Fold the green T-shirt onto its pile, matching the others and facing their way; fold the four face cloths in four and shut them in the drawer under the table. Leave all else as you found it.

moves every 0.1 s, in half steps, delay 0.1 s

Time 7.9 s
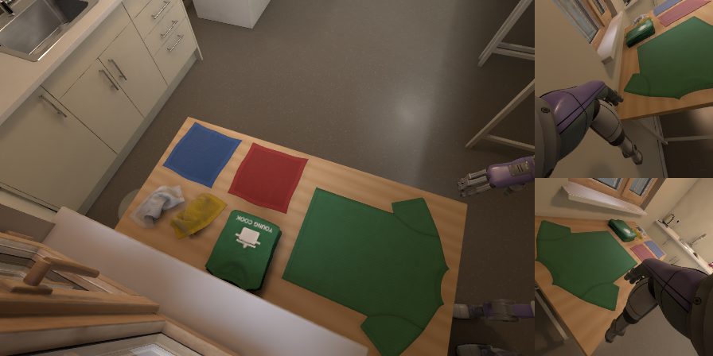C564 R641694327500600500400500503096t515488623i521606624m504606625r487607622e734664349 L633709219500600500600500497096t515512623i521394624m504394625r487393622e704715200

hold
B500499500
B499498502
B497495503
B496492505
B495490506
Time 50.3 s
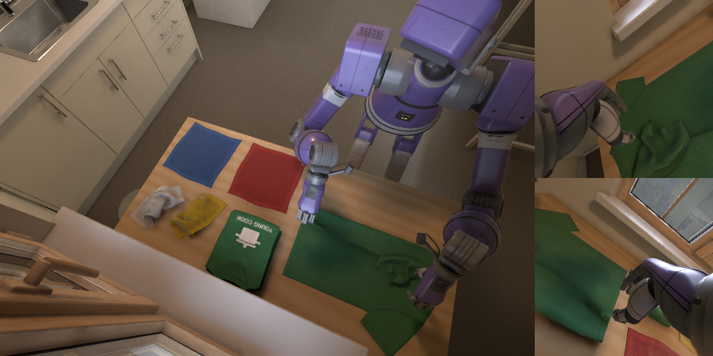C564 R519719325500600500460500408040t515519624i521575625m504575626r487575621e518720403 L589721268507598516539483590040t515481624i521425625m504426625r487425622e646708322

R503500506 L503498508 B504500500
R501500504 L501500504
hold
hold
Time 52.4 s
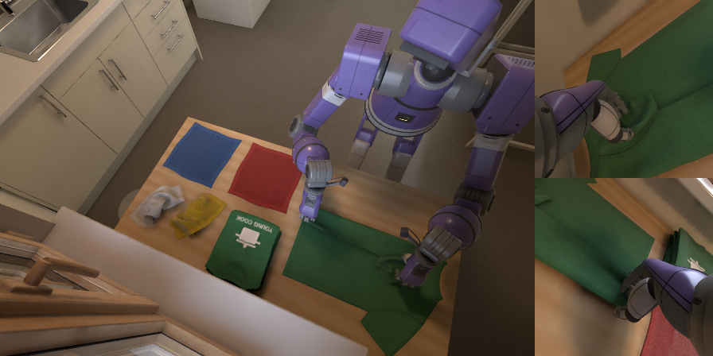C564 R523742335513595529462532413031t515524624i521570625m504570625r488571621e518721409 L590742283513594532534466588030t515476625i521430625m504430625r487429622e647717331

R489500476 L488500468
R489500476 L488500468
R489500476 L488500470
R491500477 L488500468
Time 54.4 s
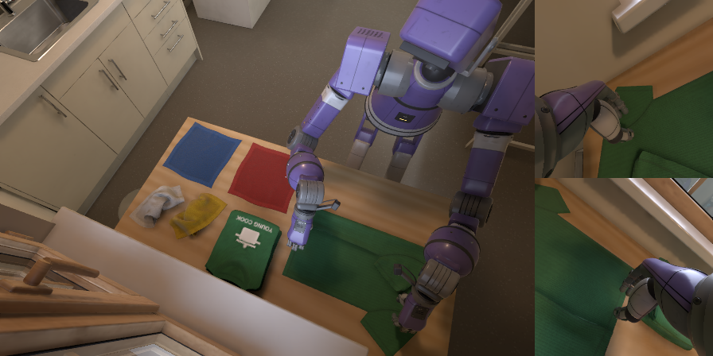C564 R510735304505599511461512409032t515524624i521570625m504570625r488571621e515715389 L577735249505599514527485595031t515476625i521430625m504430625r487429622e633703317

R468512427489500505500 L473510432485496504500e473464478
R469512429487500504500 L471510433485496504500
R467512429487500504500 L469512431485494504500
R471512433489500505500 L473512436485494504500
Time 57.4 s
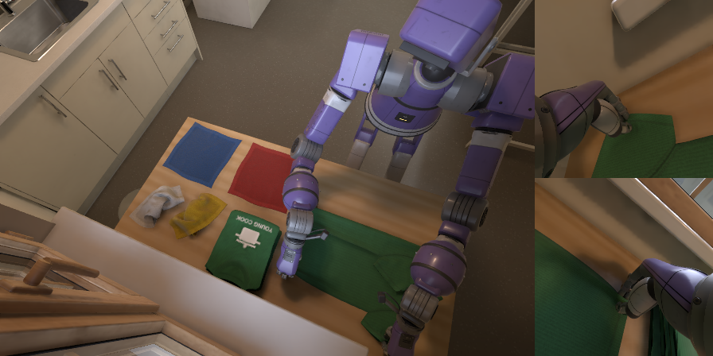C564 R501746285500600500461500408008t515534624i521557625m504558625r488558621e518712380 L570745231500600500523500597003t515463625i521446626m504444625r487445622e623694313

Rt500503501i500495500m500496500r500495500 Lt500494500i500507499m500505500r500506500
Rt500504500i500494499m500495500r500495500 Lt500492499m500505500r500505500
Rt500505500i500493499m500495500r500495500 Lt500497499i499504499m500505500
Rt500506500m500495500r500495500 Lt501487496i499509497m500503498
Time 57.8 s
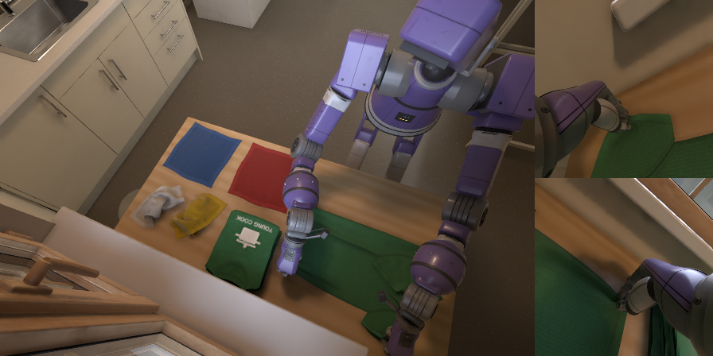C564 R501745286500600500461500408001t515537625i521553626m504553626r487552622e518713381 L570745231500600500523500597000t514461626i522448626m504449626r487452622e623694313

Rt500502499i500494498m500494499r500496500 Lt504469487i497518492m500507495
R500506500t501513496i499492497m500496498 Lt506455475i496527486m501512493
Rt503530487i498482492m500491495 Lt507451470i494529484m501513492
Rt506544476i496474487m501488492
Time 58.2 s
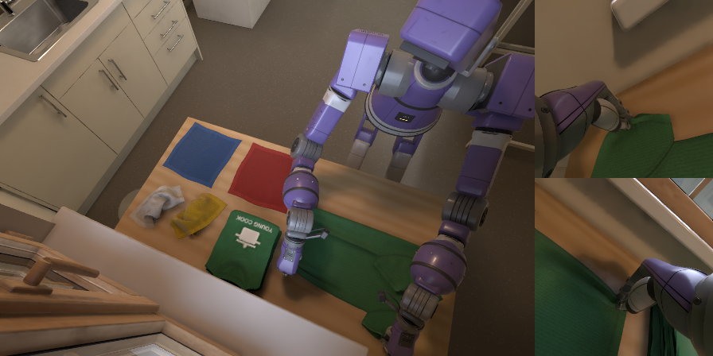C564 R501745285500600500460500408000t515537625i521551626m504550626r487547622e518713381 L570745231500600500523500597000t514459625i523449626m502450625r487453622e623695313

Rt507547471i497471484m501486491
Ri498470484 Lt508453471m501514492
Rt508546472m502486492
hold
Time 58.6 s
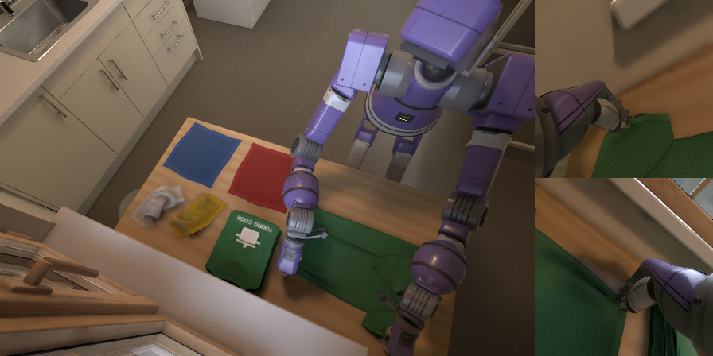C564 R501745285500600500461500408000t514539625i522551626m505550625r487547622e518713381 L570745231500600500523500597000t514459625i523449626m504449625r487453622e623695313

hold
R500492502498500502500 L501478504498502502500
R501480504494500503500 L505452509494504501500
R503474506492500503500 L508440513492504501500
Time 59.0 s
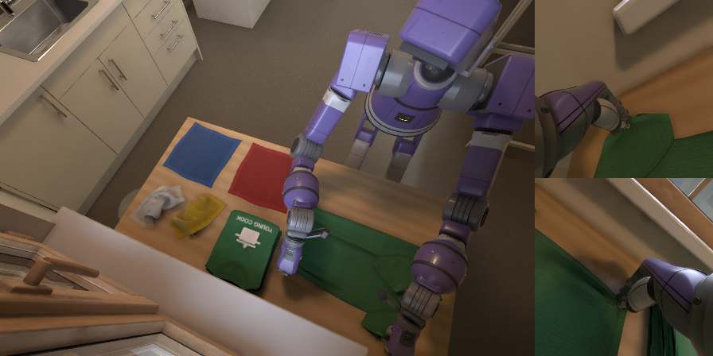C564 R501743286499600498460498408000t514540625i522551626m505551626r487547622e518713382 L570741232500600498525502597000t513459625i523448626m503449625r487453622e626697314

R503474508492500503500 L509440521494504503500
R502476512494500503500 L512446528494506503500
R504478513494500503500 L515450534494506501500
R508480515492500503500 L519452541494504501500
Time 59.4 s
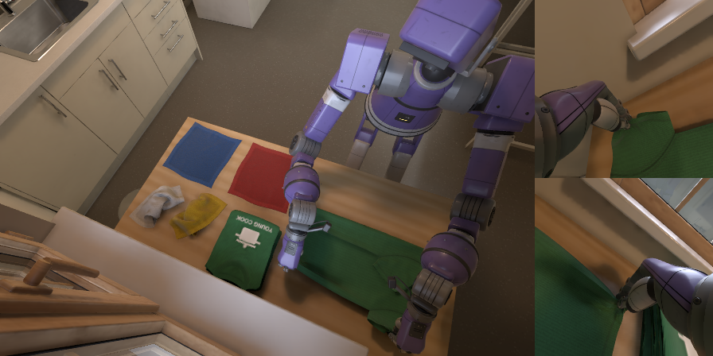C564 R502738288496600492461491408000t514540625i522551626m505551626r487547622e517714385 L573728237498600492528508596000t513459625i523449626m503449625r487453622e634701315

R510480517492500503500 L520454545494504501500e543516508
R507482519494500503500 L523460550494506501500
R507486519494500503500 L523466550496506501500
R504492513 L514482532
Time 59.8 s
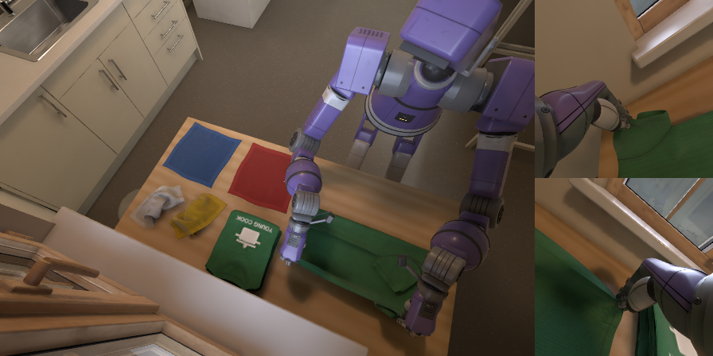C564 R504734292494599486461485409000t514540625i522551626m505551626r487547622e517716391 L578719248496599487531514594000t513459625i523449626m503449625r487453622e643705318

hold
R500500498 L500500500500500500500
hold
hold
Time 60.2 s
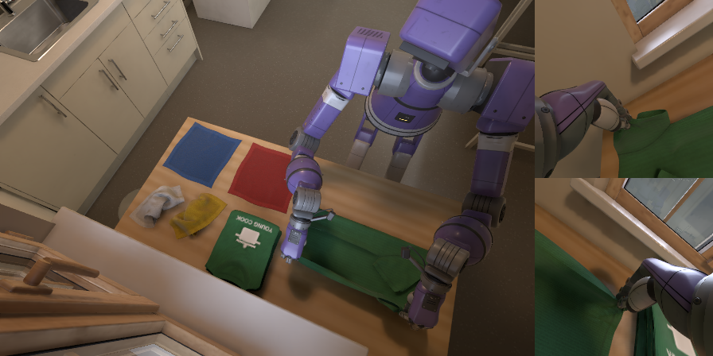C564 R504734292494599486461485409000t514540625i522551626m505551626r487547622e517717391 L578718249496599487532514594000t513459625i523449626m503449625r487453622e644706318

hold
hold
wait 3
R505496511496500501500 L511490526498502502500
R507492519494500503500 L523480554495504503500
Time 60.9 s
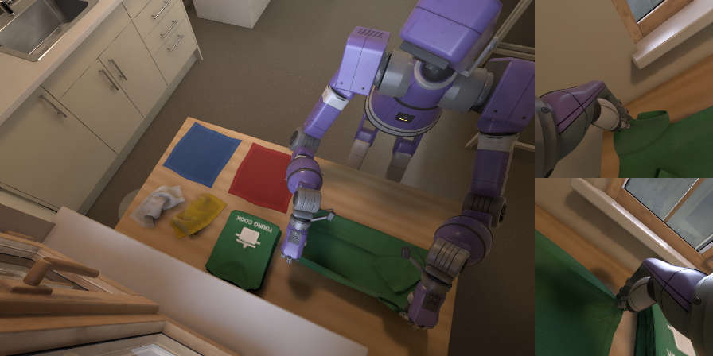C564 R504733293494599485461484409000t514540625i522551626m505551626r487547622e517717392 L579718251495599486532515594000t513459625i523449626m503449625r487453622e645707319

R511492526494500503500 L531480565494504503500
R511492526492500503500 L531486565494504501500
R509496525492500503500 L529494565494506501500
R509498523494500503500 L527500564494506501500
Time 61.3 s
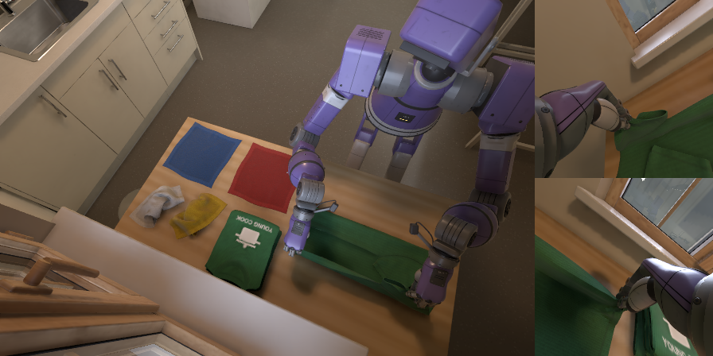C564 R506732298491597479461477411000t514540625i522551626m505551626r487547622e518719399 L585714265493598481535520591000t513459625i523449626m503449625r487453622e655712325

R511502524494500503500 L529508565494504501500
R511504524493500505500 L528512562494504503500
R511506522493500505500 L526518560494506503500
R509508521492500503500 L526526558495506503500e556512546
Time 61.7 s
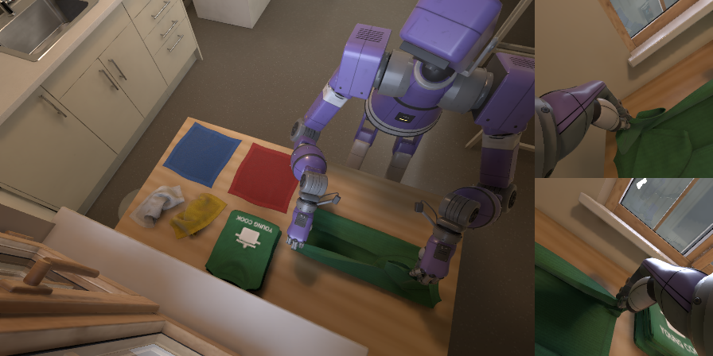C564 R509732303488596474462471412000t514540625i522551626m505551626r487547622e520722406 L591717279490597476538526589000t513459625i523449626m503449625r487453622e665716335

R507512519492500503500 L525532552495504503500e558508548
R508512517494500503500 L522536547494504501500
R508516515494500503500 L519542541494506501500
R506518515492500503500 L517546537494506503500
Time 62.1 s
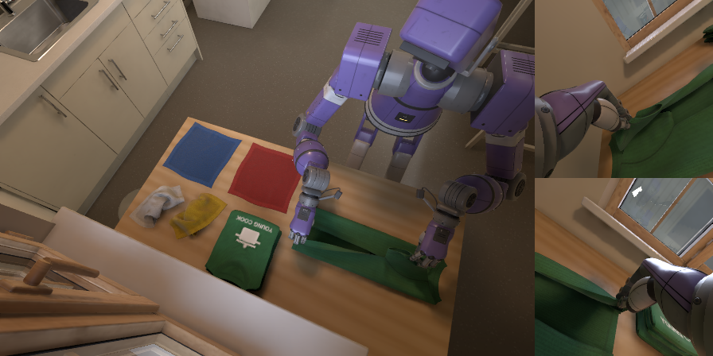C564 R510734306487594469463466413000t514540625i522551626m505551626r487547622e521723412 L595723288488595473540530586000t513459625i523449626m503449625r487453622e674718343

R504518513492500503500 L514548528494504503500
R505520511494500503500 L511552524494504503500
R503522506494500503500 L508554515494506503500
R502522502494500503500 L505552511495506503500
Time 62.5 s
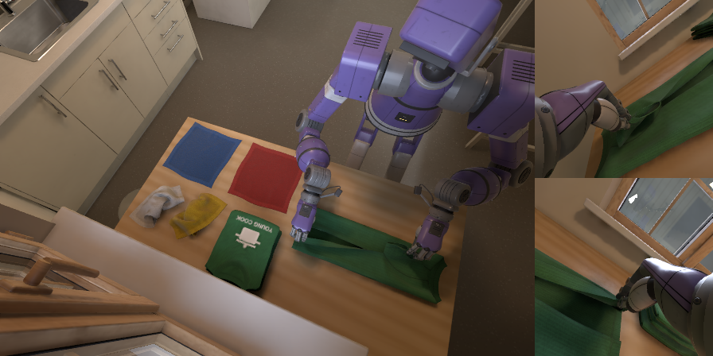C564 R511739309484592463464460416000t514540625i522551626m505551626r487547622e525725419 L598735294484593468543536583000t513459625i523449626m503449625r487453622e685718358

R500514502495500503500 L503534505
R500506500
R500502500
L500500500
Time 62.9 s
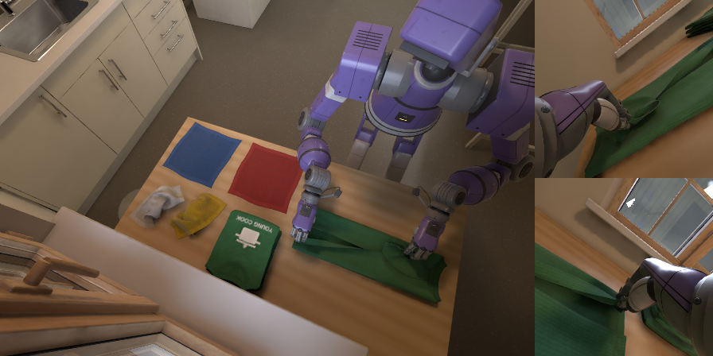C564 R511741309483591461464458417000t514540625i522551626m505551626r487547622e527725421 L598740295483593468544537582000t513459625i523449626m503449625r487453622e686718360

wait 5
R498500498500500498500 L499500496
R498500498502500498500 L495500491
R499500496504500499500 L495500489502500498500
R499500496504500499500 L495502489
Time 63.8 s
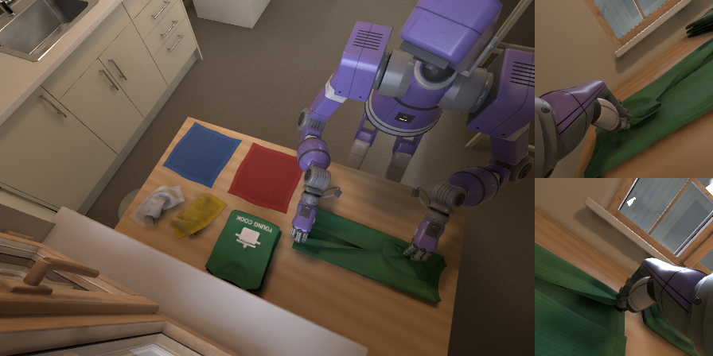C564 R511741308484591463464460416000t514540625i522551626m505551626r487547622e526725420 L598739293483593468544536582000t513459625i523449626m503449625r487453622e685718359

R497500495504500499500 L495502489502500498500
R499502496504500499500 L495500491502500498500
hold
hold
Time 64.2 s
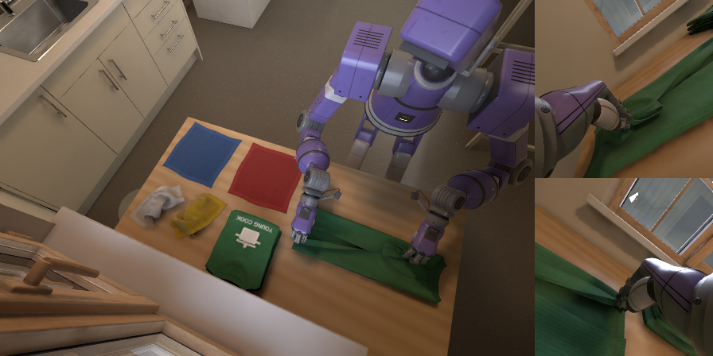C564 R511741308485593465464462415000t514540625i522551626m505551626r487547622e525725418 L597740292484594469545534583000t513459625i523449626m503449625r487453622e684718357

L500500500
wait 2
Rt506536480i497479489m500491494r500505501 Lt507463480i496522489m501508495r500496500
Rt503510494i499499497m499506498r499515501 Lt503490494i498501498m501493499r499486501
Rt501487500i499519501m499520501r499525502 Lt502515499i499483499m501486499r500477500
Rt501480501i499520501m500516500r500518500 Lt502521499i499480500m501481500r500483500
